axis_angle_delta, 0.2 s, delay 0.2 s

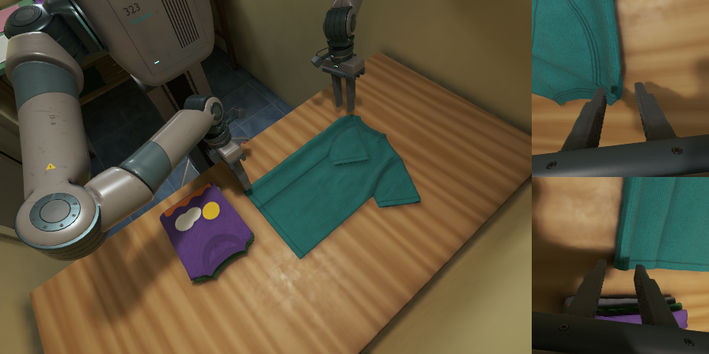R 434 -70 861, 28 -1 -96, 96 -3 28, 40. L 447 366 861, 28 -1 -96, -96 3 -28, 40. Base. Camera 804 -192 1540, -43 23 -87, 64 76 -11

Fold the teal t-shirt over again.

right position: 1.1 0.1 5.3; rotation: 0.03 1.00 0.01 7.0; gripper: 4.3
left position: 1.1 -0.5 5.3; rotation: 0.00 1.00 -0.06 7.3; gripper: 4.3
base: 0.0 0.0 0.0
